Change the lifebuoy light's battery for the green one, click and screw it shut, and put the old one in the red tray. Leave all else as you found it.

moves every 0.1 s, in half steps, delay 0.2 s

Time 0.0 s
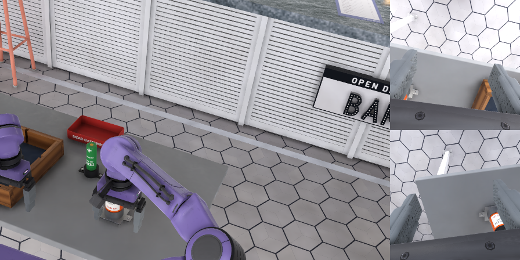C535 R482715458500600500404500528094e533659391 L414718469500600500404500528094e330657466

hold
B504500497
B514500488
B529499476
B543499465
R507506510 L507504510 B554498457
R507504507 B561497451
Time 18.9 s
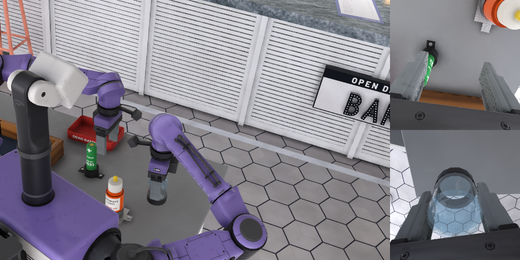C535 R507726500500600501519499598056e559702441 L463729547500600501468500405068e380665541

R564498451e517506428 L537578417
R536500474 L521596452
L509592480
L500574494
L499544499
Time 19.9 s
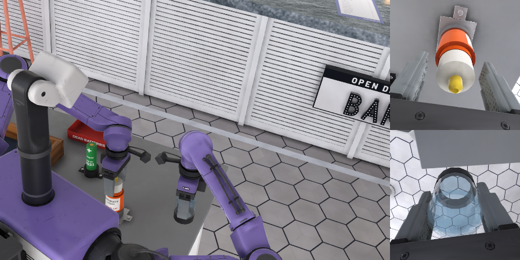C535 R525726486500600500521500598056e566704421 L472749526500600500468500405068e394670545

L501500499500500500460
L501500499500500500460
L503498500500500500490
L503490500500500500490
L503480500500500500490
L503462500
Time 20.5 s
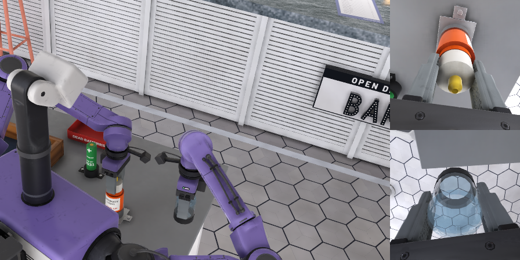C535 R525726486500600500521500598056e566704421 L472749526500600500468500405042e394670545

L503438503
L503422514
R499500499 L508420534
L513434568
L520458601
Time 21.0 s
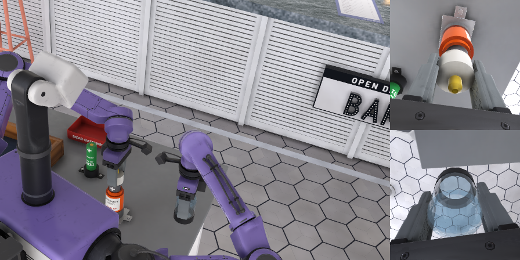C535 R525726486500600500521500598056e566703421 L472740526500600500468500405042e393667543

L522490621
L522522626
L520560609
L516594588
L510620560
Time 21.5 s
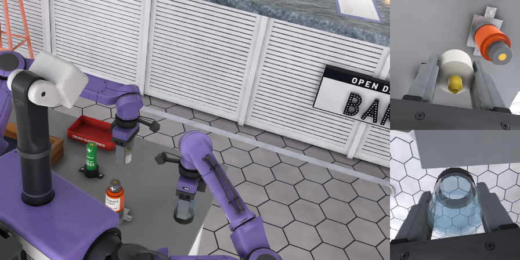C535 R525726486500600500521500598056e566704421 L476735546500600499468499405042e393666543

L507634538
L504640518
L500640506
L500624500
L500602497
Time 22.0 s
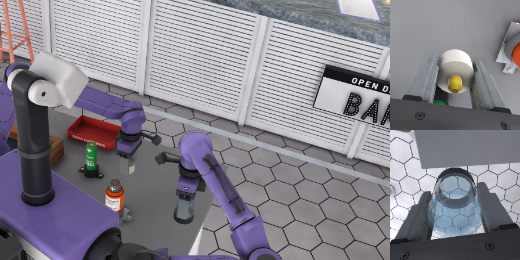C535 R525726486500600500521500598056e566704421 L478758557499600499468499405042e399676547

L500574497
L500552497
L499530499
hold
hold
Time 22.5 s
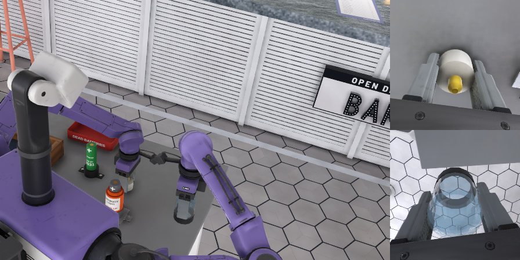C535 R525726486500600500521500598056e566704421 L478776557500600500468499405042e402686549

hold
hold
L500500500500500500516
hold
hold
hold
